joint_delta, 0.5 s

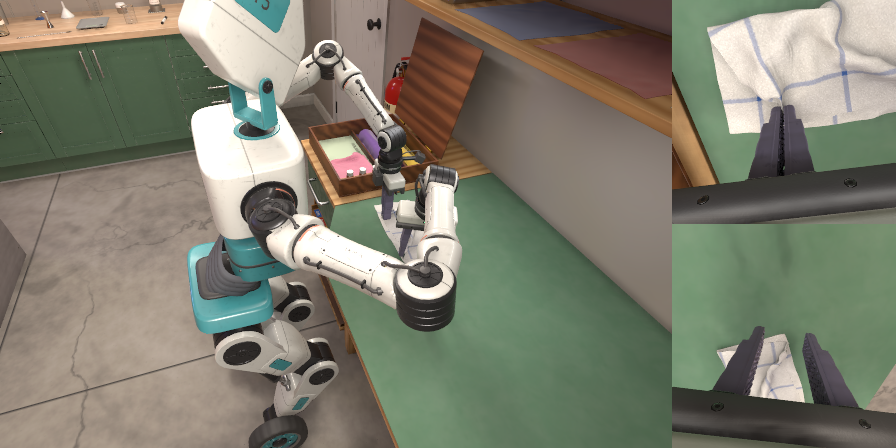R joints 105 61 -100 121 -76 78 -5, 385 -202 87, 1 21 -98, -90 44 9, 46. L joints 112 12 -122 99 110 -61 70, 426 32 17, 1 -2 -100, -10 -100 2, 3. Torso joints 279. Base. Camera -36 -818 812, 25 71 -66, 94 -34 -1

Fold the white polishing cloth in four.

R499499500499500500500500 L495498497499495504502498 B500500500
